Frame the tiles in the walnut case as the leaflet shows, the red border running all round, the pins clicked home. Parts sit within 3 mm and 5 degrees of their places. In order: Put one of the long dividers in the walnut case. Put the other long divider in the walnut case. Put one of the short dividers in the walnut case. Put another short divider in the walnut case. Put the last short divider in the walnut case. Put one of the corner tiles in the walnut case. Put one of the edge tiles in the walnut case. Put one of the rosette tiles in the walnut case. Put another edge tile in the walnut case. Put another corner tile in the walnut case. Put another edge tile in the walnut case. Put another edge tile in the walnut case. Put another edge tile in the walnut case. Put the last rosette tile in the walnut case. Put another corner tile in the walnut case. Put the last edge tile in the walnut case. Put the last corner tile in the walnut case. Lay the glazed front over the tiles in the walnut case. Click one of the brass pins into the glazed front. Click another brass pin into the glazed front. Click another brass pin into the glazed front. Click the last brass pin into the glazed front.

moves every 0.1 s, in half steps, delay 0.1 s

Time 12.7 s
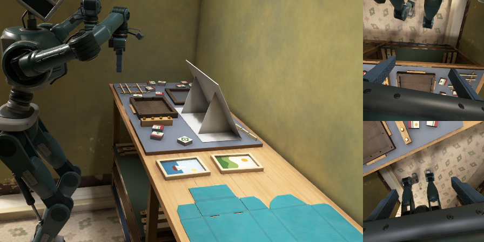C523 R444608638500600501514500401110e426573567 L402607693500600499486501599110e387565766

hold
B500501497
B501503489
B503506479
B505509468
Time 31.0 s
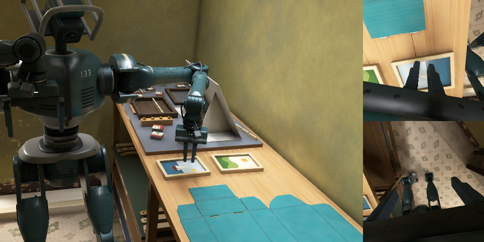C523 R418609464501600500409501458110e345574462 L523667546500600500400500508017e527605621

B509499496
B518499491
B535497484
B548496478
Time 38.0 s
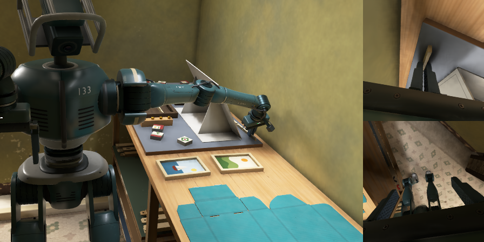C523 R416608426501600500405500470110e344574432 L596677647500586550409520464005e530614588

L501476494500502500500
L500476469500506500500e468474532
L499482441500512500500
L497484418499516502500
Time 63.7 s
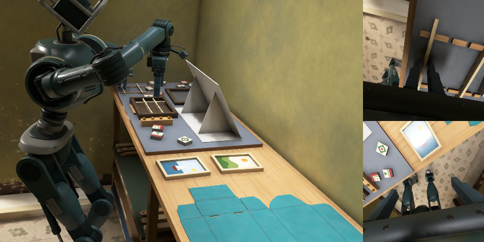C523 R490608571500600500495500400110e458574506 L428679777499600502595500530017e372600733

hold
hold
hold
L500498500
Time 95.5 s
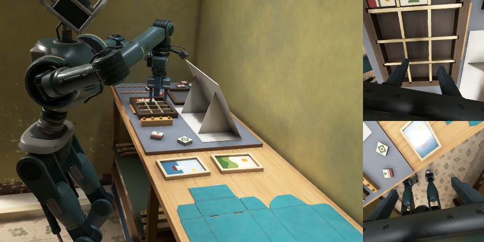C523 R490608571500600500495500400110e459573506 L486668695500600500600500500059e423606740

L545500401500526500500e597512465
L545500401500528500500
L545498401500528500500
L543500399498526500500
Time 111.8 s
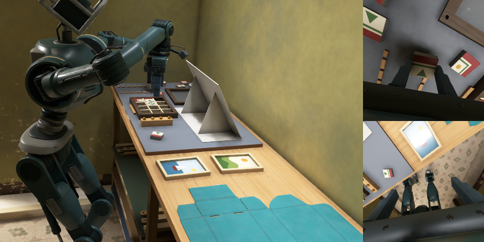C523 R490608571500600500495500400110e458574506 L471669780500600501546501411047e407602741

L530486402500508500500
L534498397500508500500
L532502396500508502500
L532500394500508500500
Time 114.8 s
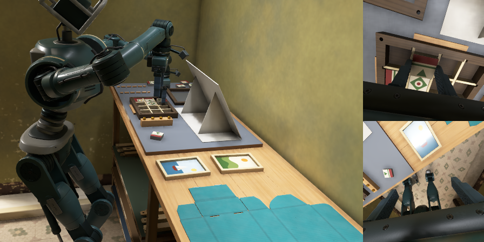C523 R490608571500600500495500400110e458574506 L489673720501600501531500405047e418606741

L500510500
L500510500
L500506500
L500502500
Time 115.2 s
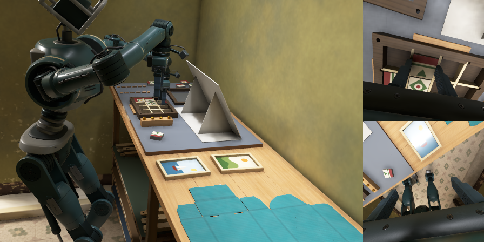C523 R490608571500600500495500400110e458574506 L489675720501600501531500405047e418606741

hold
hold
L500500500500500500512
hold
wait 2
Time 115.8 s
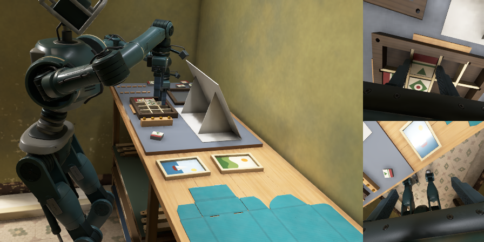C523 R490608571500600500495500400110e458574506 L489675720501600501531500405059e418606741

L500496500
L499488504
L498482518500504500500
L495484546500508500500
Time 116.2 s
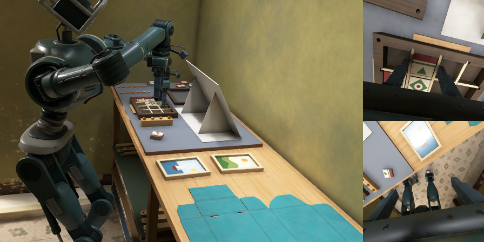C523 R490608571500600500495500400110e458574506 L489674720501600501531500405059e418606741

L491488574500510500500
L488494596500512500500
L486500605500514500500
L486500609500516500500
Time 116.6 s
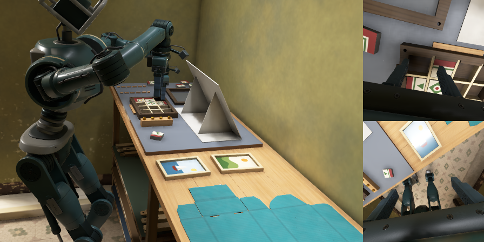C523 R490608571500600500495500400110e458574506 L488671734501600501524500403059e413604741

L489500604500516500500
L489498592500514500500
L491500574500510500500
L494500550502508500500
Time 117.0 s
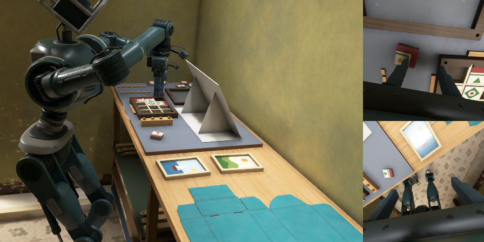C523 R490608571500600500495500400110e458574506 L485671759500600500512500401059e413603741

L498500528
L500500510
L500500502
L500500500500500500500
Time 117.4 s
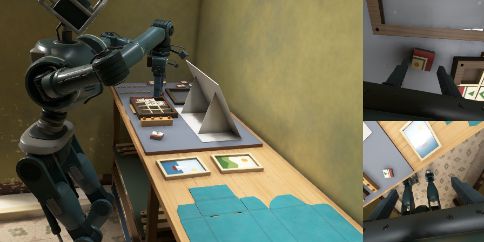C523 R490608571500600500495500400110e458574506 L484671764500600501509501400059e413604741

hold
L500500500
L500506500
L500520500
L500530500
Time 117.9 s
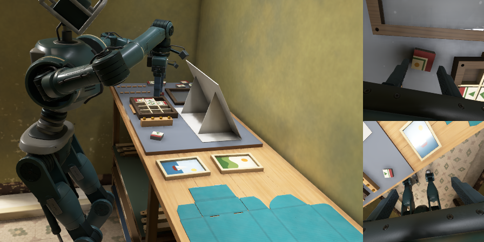C523 R490608571500600500495500400110e458574506 L484673764500600501509501400059e414604741

L502530500
L504522503
hold
L500502500
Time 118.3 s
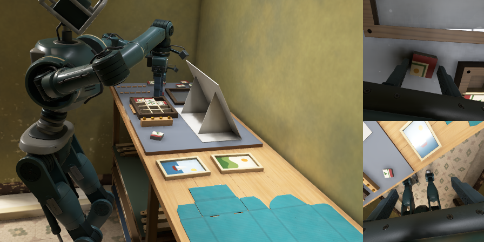C523 R490608571500600500495500400110e458574506 L485677765500600500509500400059e415605741

hold
L500500500
L500500500500502500460
L500500500500502500460
L500500500500500500460
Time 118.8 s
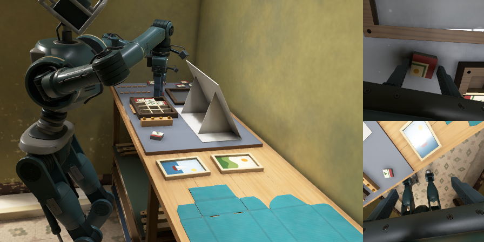C523 R490608571500600500495500400110e458574506 L484677764500600501508501400049e415605741

L500500500500500500490
L500494500500500500490
L502478498500498500490
L502460492500488500500
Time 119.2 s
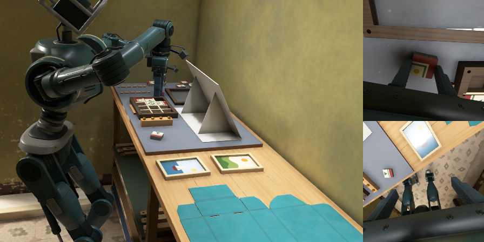C523 R490608571500600500495500400110e458574506 L484677764500600501508501400047e415605741

L501450478500464500500
L499456463500440500500
L500474451500420500500
L501492445500408500500
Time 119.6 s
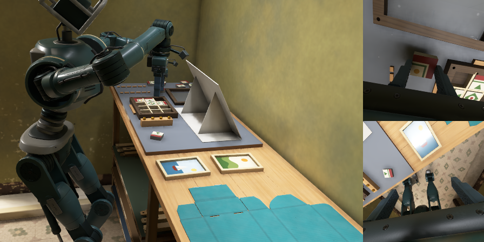C523 R490608571500600500495500400110e458574506 L485668760500600501533501406047e412603741

L500500443500402500500
L500502443500404500500
L500502443498404500500
L502500443498404500500
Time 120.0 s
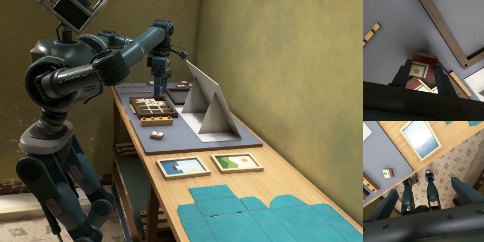C523 R490608571500600500495500400110e458574506 L485667746500600501590500457047e410601741

L501500445500404500500
L500502451500416500500
L501506465498440500500
L500510480498464500500
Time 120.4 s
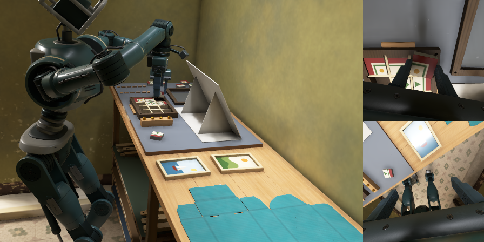C523 R490608571500600500495500400110e458574506 L485668735501600501598499520047e411601741

L500506492500484502500
hold
L500500500500500500500
L500500500
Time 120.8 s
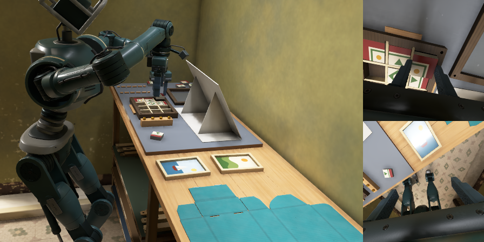C523 R490608571500600500495500400110e458574506 L485669733500600501595500530047e411602741

hold
L500500500
L500504498
L500508498
L500510500
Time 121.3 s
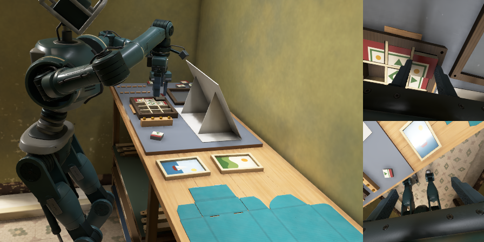C523 R490608571500600500495500400110e458574506 L485670733500600501595500530047e411602741

L500510500
L500510500
L500510500
L500510500
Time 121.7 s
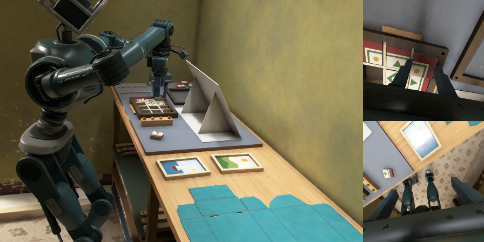C523 R490608571500600500495500400110e458574506 L485672733500600501595500530047e412602741

L500512500
L500508500
L500504500
hold
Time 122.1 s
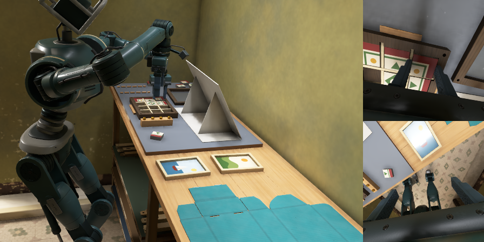C523 R490608571500600500495500400110e458574506 L485674733500600501595500530047e412603741

hold
hold
L500500500500500500510
L500500500500500500508
hold
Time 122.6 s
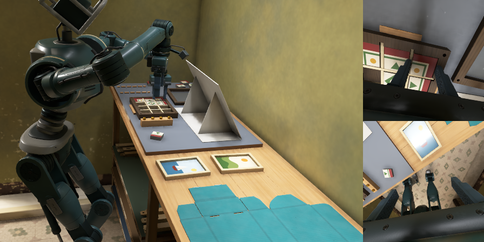C523 R490608571500600500495500400110e458574506 L485674733500600501595500530055e412603741

hold
L500490498
L501474494500502500500
L502466472500516500500
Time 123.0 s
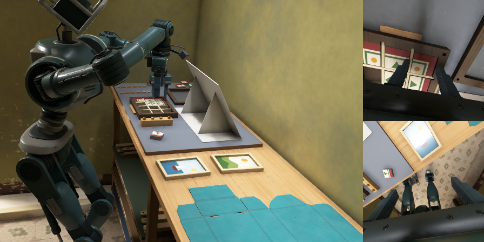C523 R490608571500600500495500400110e458574506 L485672733500600501595499530055e412602741

L503470435500536500500
L505482405500552500500
L506492393500560500500
L505500389500562500500
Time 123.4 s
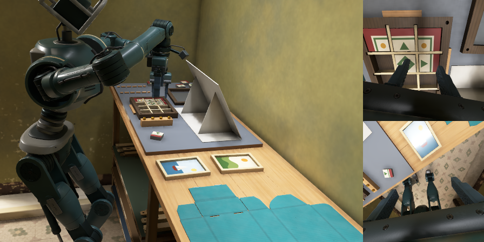C523 R490608571500600500495500400110e458574506 L486667718500600501600500501055e414603741

L504502391498560500500
L504502391498560502500e557526489
L504500393500560502500e567524483
L504500391500560500500
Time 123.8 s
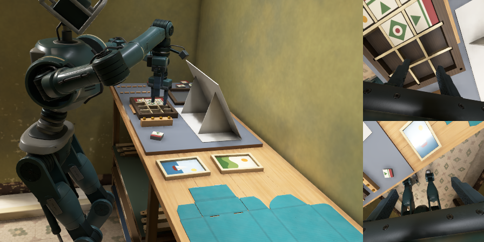C523 R490608571500600500495500400110e458574506 L487667691500600500588500452055e428610738

L504502391500560500500
L504500391498560500500
L506500391498562500500
L506500391500560500500
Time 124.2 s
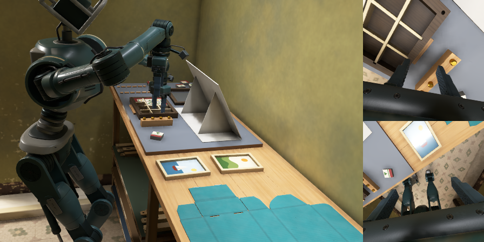C523 R490608571500600500495500400110e458574506 L488667667500600500557499418055e446618729

L506500391500560500500e585522436
L506500391500560500500e582512429
L504500391498560500500e575514422
L504502393498560500500e568514416
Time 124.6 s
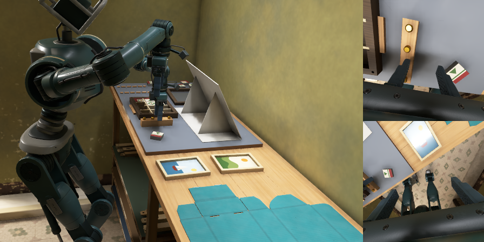C523 R490608571500600500495500400110e458574506 L489667643500600500515500401055e464622713

L503504395500558500500
L504508413500548500500
L503516444498532500500
L501518474498516500500
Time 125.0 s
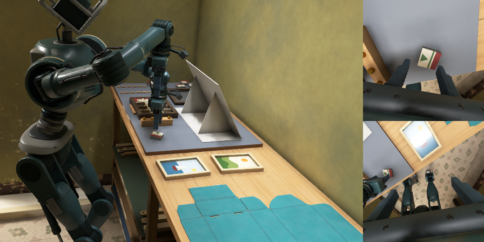C523 R490608571500600500495500400110e458574506 L489669625500600500480500402055e474624698

hold
L500502498
hold
hold
L500514500500500500504
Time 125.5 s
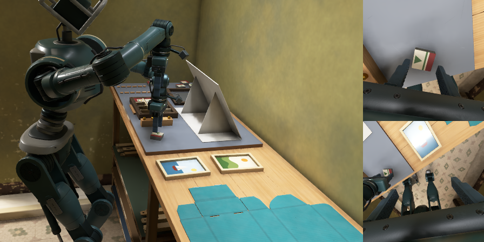C523 R490608571500600500495500400110e458574506 L489671623500600499477499403055e474624697

L500528502
L500534502
L500530500500498500500
L500518500
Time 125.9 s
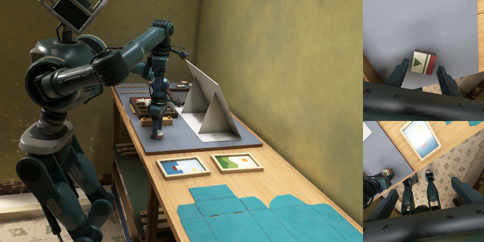C523 R490608571500600500495500400110e458574506 L489676624500600499477500403059e473627697

L500506500
hold
hold
L500500500500500500460
L500500500500500500460
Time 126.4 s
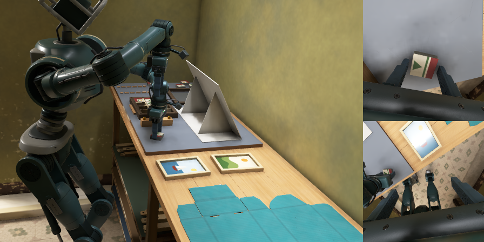C523 R490608571500600500495500400110e458574506 L489678623500600499478499403059e473628697

L500500500500500500460
L500500500500500500460
L500500500500500500490
L500500500500500500490
L500492500500500500490
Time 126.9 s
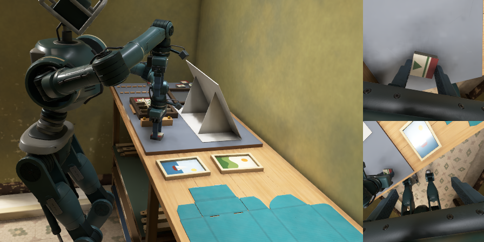C523 R490608571500600500495500400110e458574506 L489678623500600499478499403047e473628697

L500476502
L497454516500506500500
L488434536500512500500
L479438563500520500500
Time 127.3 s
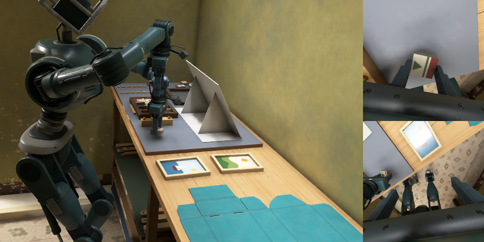C523 R490608571500600500495501400110e458574506 L489671626500600499475499403047e473625698

L474464587500530500500
L469488600500534500500
L466498603500536500500
L466500605502536500500
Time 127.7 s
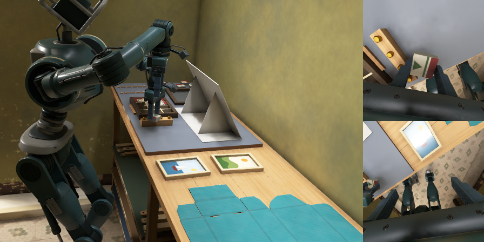C523 R490608571500600501495501400110e458574506 L482664648501600499451499413047e459619719

L468500606502536500500
L468500606502536500500
L468500604502536500500
L468498604502536500500
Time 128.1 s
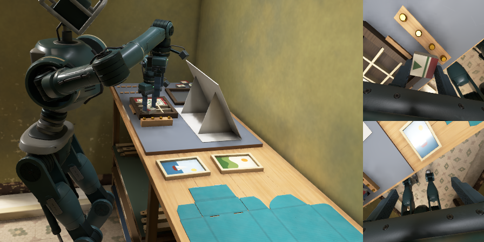C523 R490608571500600501495501400110e458574506 L475664671501600500430500429047e436612735

L468498604502536500500
L466500603500536502500
L466502603500536502500
L467504601500536500500
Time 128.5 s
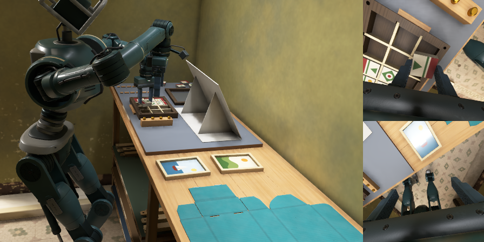C523 R490608571500600501495501400110e458574506 L468664693500600500414500450047e410602741

L469510600500536500500e409462494
L476518579502528500500e436478493
L486526548502516500500
L494522521500508500500
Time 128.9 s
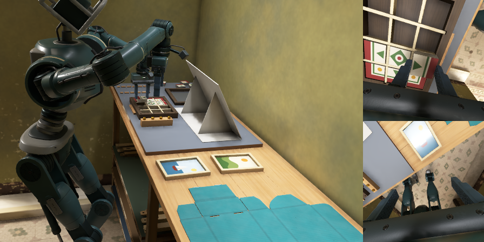C523 R490608571500600500495500400110e458574506 L463667709500600500406501467047e397597740

L498512508
hold
hold
hold
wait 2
